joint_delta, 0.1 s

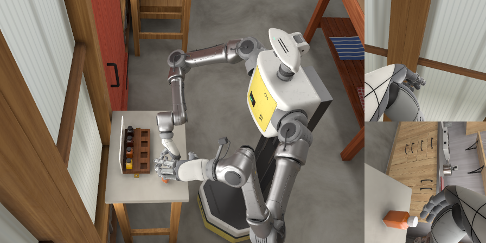R joints 50 38 -71 111 66 -34 -66, 563 63 112, 54 40 -74, -60 80 0, 37, tips 14 24 134, 25 77 135, 7 78 135, -11 44 71. L joints 47 61 9 125 79 -88 80, 587 281 610, 20 -73 -66, -98 -18 -9, 104, tips 9 10 133, 25 -112 135, 7 -113 135, -11 -113 131. Torso joints 910. Camera 755 815 1640, -18 -54 -82, -97 25 5

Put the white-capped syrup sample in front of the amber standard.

R511499489503533501473500t500500500i500501500r500500500 L500500500500500500500500
